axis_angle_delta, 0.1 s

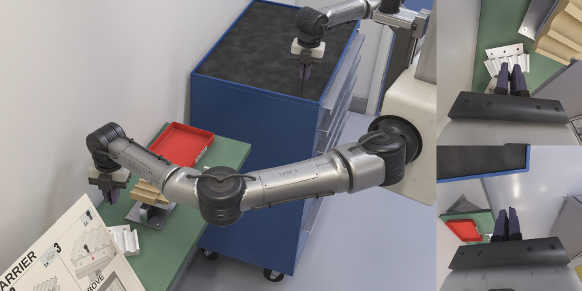R 430 -190 215, 0 1 -100, -96 -27 0, 4. L 617 507 126, 0 -1 -100, -92 -40 0, 9. Base. Camera -226 1374 1205, 41 -68 -61, -84 -54 3

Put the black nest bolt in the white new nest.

right position: 0.0 -0.1 0.0; gripper: 0.0
left position: 0.8 1.2 -3.6; rotation: 0.03 0.01 1.00 17.5; gripper: 0.0
base: 0.0 0.0 0.0
